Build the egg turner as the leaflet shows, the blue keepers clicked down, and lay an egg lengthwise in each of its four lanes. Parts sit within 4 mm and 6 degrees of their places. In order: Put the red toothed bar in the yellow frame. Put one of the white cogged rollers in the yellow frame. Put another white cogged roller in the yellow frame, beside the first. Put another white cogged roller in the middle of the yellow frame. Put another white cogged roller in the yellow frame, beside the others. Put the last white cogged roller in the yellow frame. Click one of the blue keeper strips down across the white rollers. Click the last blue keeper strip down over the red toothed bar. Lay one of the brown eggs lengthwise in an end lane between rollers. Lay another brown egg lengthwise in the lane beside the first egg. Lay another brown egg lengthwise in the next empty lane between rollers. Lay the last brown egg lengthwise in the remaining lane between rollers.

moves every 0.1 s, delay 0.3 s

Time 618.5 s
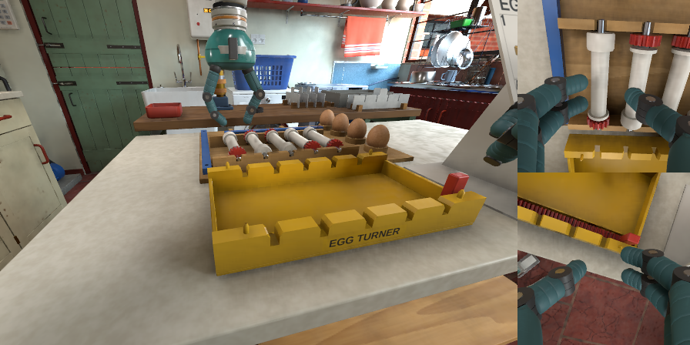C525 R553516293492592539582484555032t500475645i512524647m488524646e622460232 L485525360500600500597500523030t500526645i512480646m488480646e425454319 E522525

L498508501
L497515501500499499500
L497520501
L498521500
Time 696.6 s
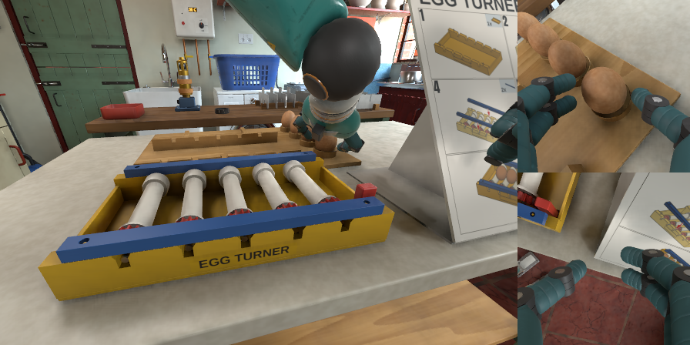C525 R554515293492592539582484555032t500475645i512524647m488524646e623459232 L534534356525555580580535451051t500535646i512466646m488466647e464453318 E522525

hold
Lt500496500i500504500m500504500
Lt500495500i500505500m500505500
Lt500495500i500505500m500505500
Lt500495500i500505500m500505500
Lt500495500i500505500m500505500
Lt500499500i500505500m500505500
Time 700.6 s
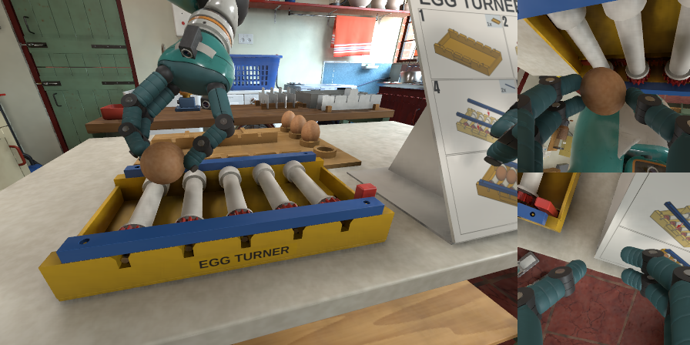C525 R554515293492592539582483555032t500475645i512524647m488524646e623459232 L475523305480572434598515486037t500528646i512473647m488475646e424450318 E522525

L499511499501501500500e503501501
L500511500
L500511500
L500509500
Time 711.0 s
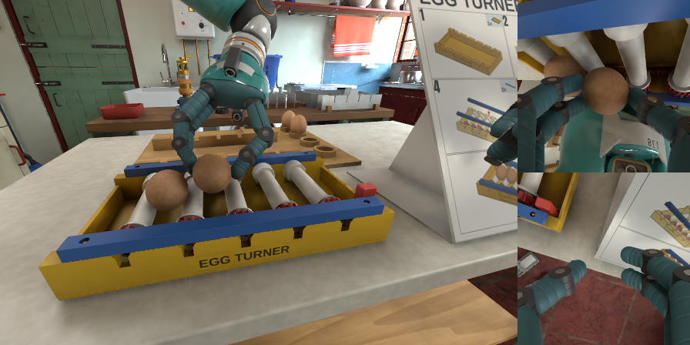C525 R554515293492592539582484555032t500475645i512524647m488524646e623459232 L486528308481570431598512486037t500530645i512474647m488478646e438451320 E522525

hold
hold
hold
Lt500493498i500505499m500504499
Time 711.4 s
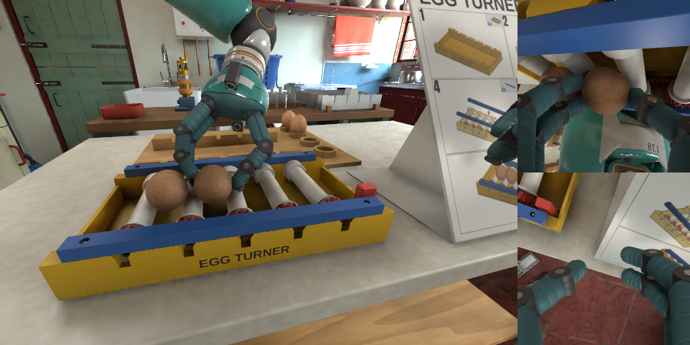C525 R554515293492592539582483555032t500475645i512524647m488524646e623459232 L486531308481570431598512485037t500530645i512475646m488478646e439453321 E522525

Lt500498500i500502500m500501500
Lt500501500i500499500m500499500
L501500500t500502500i500498500m500498500
Lt500503500i500496500m500497500
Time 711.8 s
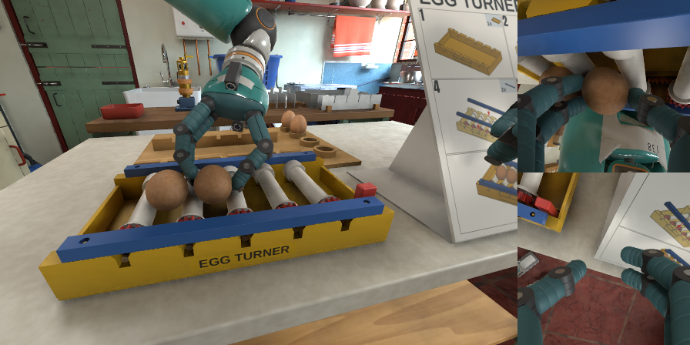C525 R554515293492592539582483555032t500475645i512524647m488524646e623459232 L486531308481570431598512486037t500530645i512474647m488477646e439453321 E522525

Li500497500m500497500
Lt500501500
Lt500499500i500498500m500498500
Lm500496500
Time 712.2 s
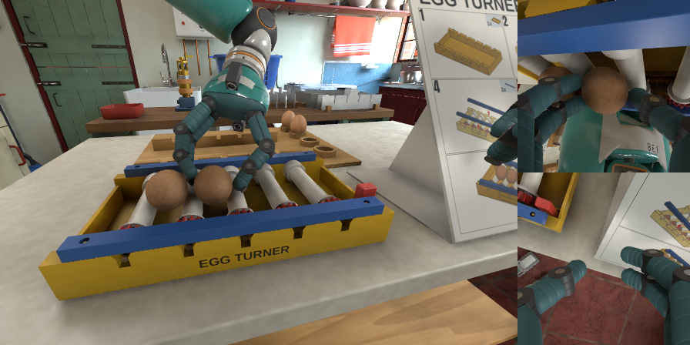C525 R554515293492592539582484555032t500475645i512524647m488524646e623459232 L487531308481570431598512486042t500533645i512472647m488475646e439453321 E522525

L500499500m500496500
L500498500
L500496500m500497500
L500494500
L500493500m500499500
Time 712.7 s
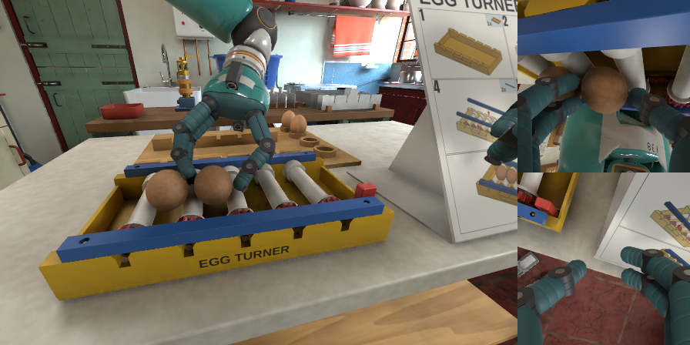C525 R554515293492592539582484555032t500475645i512524647m488524646e623459232 L487531308481570431598512486045t500532646i512469647m488471646e439453321 E522525

L501492501501500500500
L503488506504503500500
L505484512507506500500
L510484521514512499500
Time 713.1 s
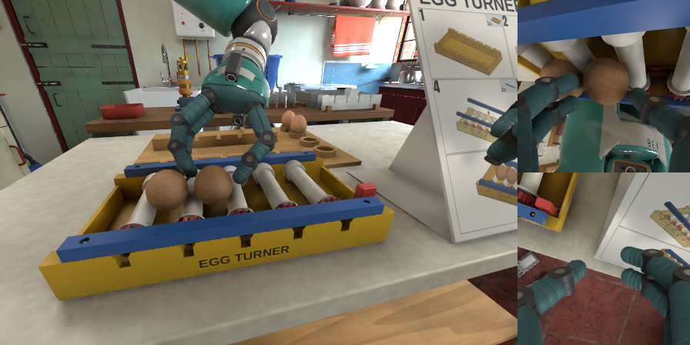C525 R554515293492592539582483555032t500475645i512524647m488524646e623459232 L487529308481570431598512486046t500532646i512469647m488469646e439452321 E522525

L514486530521518498500e521477494
L518491539527522497500e524475492
L519496544530524495500e520478492
L520499546531526492500e510480492
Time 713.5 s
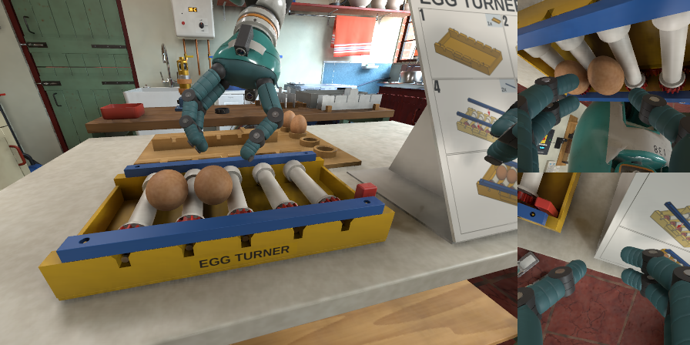C525 R554515293492592539582483555032t500475645i512524647m488524646e623459232 L490522315474580446596514475046t500532646i512469647m488469646e441447319 E522525

L519500546531526490500
L518500547531526487500
L517501547529526484500
L517502547527526482500
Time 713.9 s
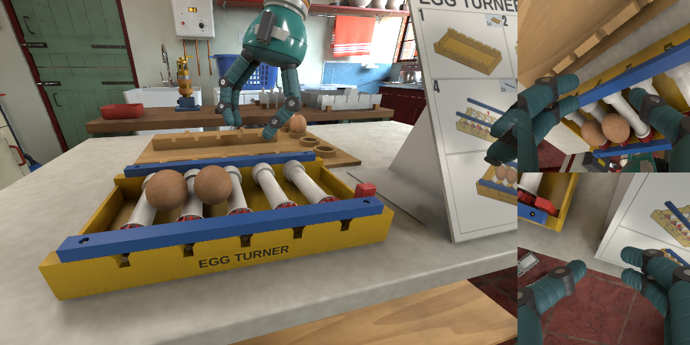C525 R554515293492592539582484555032t500475645i512524647m488524646e623459232 L498521335471596496583523450046t500532646i512469647m488469646e449438316 E522525

L517502548526526480500
L517504548524526478500
L516505547521525477500
L515509544518523478500e470532506
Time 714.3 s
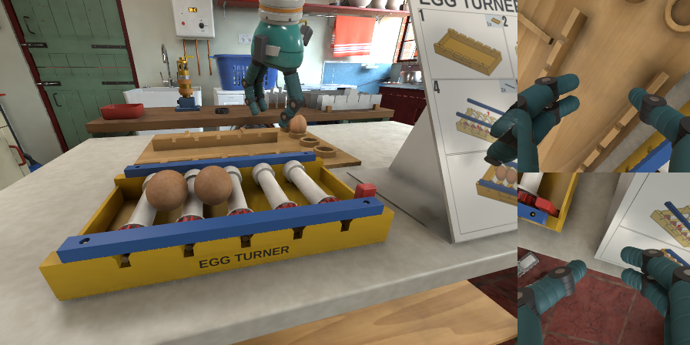C525 R554515293492592539582484555032t500475645i512524647m488524646e623459232 L507521357501591542567531432046t500532646i512469647m488469646e443435315 E522525

L514512541515520480500
L511514533510515484500
L507514525506510489500
L504509516504506493500
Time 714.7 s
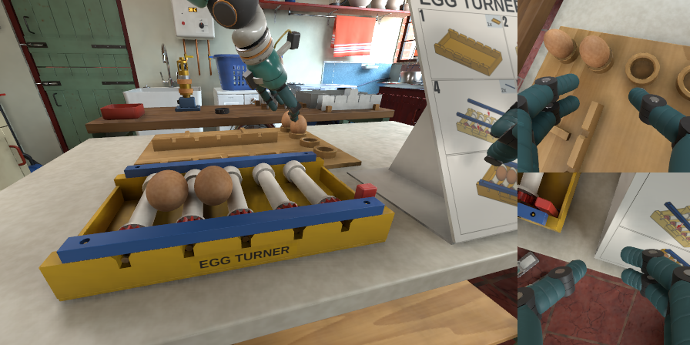C525 R554515293492592539582483555032t500475645i512524647m488524646e624459232 L515523377545568558550534421046t500532646i512469647m488469646e430444318 E522525

L501506508e494519501
L500503504
hold
hold
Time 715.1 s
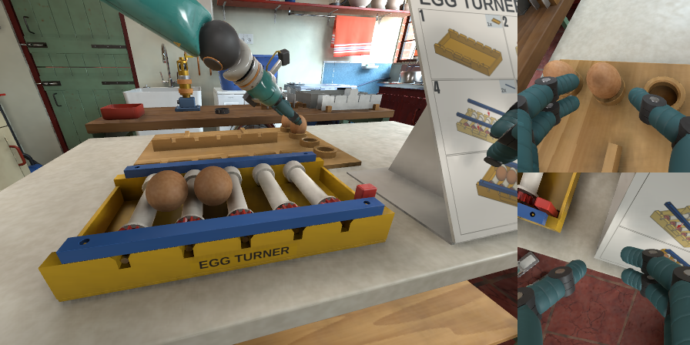C525 R554515293492592539582484555032t500475645i512524647m488524646e623459232 L518527386561555556544535417046t500532646i512469647m488469646e426459320 E522525

hold
L501502501t500503500i500497500m500497500
L503504503
L506508505i500497500
L508511508
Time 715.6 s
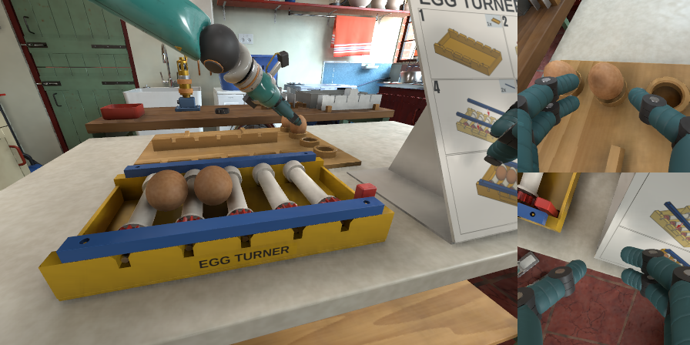C525 R554515293492592539582483555032t500475645i512524647m488524646e623459232 L518527387561555556544535418046t500532646i512469647m488469646e426461320 E522525

L510512509
L509512509
L507510506
L504506503e503510501
